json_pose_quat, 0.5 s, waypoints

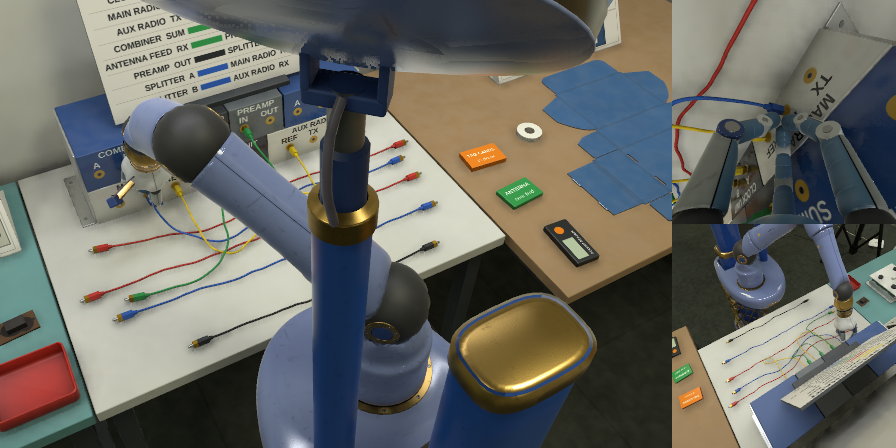R 639 184 72, 46 -1 -89, 89 0 46, 3, tips 0 -14 146, 6 2 145, -7 3 144. Base. Camera -391 350 1024, 59 -34 -73, -49 -87 2
{"arm": {"position": [0.639, 0.184, 0.072], "rotation": [0.170, 0.687, 0.688, 0.162], "gripper": 0.003, "thumb": [0.000, -0.014, 0.146], "index": [0.006, 0.002, 0.145], "middle": [-0.007, 0.003, 0.144]}, "base": [0.000, 0.000, 0.000]}

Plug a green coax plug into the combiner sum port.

{"arm": {"position": [0.597, 0.194, 0.094], "rotation": [0.128, 0.602, 0.773, 0.154], "gripper": 0.024, "thumb": [0.000, -0.020, 0.146], "index": [0.017, 0.010, 0.147], "middle": [-0.017, 0.010, 0.146]}, "base": [0.000, 0.000, 0.001]}
